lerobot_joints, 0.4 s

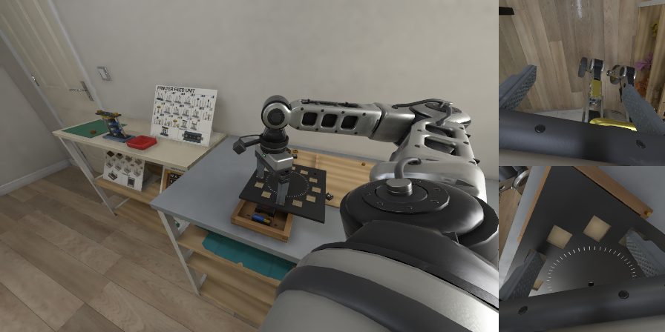R joints 63 96 -58 128 95 -93 149, 294 -379 112, 0 0 -100, 90 -43 0, 107. L joints 135 59 -100 104 120 -112 49, 360 279 317, 0 0 -100, 0 -100 0, 110. Torso joints 377. Base. Head -49 34. Camera 98 -67 428, 54 -62 -57, -75 -66 0
{"right_j1.pos": 63.3, "right_j2.pos": 95.7, "right_j3.pos": -58.1, "right_j4.pos": 128.4, "right_j5.pos": 95.2, "right_j6.pos": -92.7, "right_j7.pos": 149.1, "right_grip.pos": 98, "left_j1.pos": 135.2, "left_j2.pos": 58.8, "left_j3.pos": -100.2, "left_j4.pos": 103.7, "left_j5.pos": 120.4, "left_j6.pos": -111.9, "left_j7.pos": 48.8, "left_grip.pos": 100, "t1.pos": 376.6, "forward.pos": 0.0, "left.pos": 0.0, "turn_left.pos": 0.0, "pan.pos": -48.8, "tilt.pos": 34.4}

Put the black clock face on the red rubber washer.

{"right_j1.pos": 63.8, "right_j2.pos": 84.0, "right_j3.pos": -56.1, "right_j4.pos": 128.9, "right_j5.pos": 92.4, "right_j6.pos": -98.6, "right_j7.pos": 159.9, "right_grip.pos": 85, "left_j1.pos": 135.2, "left_j2.pos": 58.8, "left_j3.pos": -100.2, "left_j4.pos": 103.7, "left_j5.pos": 120.3, "left_j6.pos": -111.9, "left_j7.pos": 48.8, "left_grip.pos": 100, "t1.pos": 376.7, "forward.pos": 0.0, "left.pos": 0.0, "turn_left.pos": 0.0, "pan.pos": -48.8, "tilt.pos": 34.4}
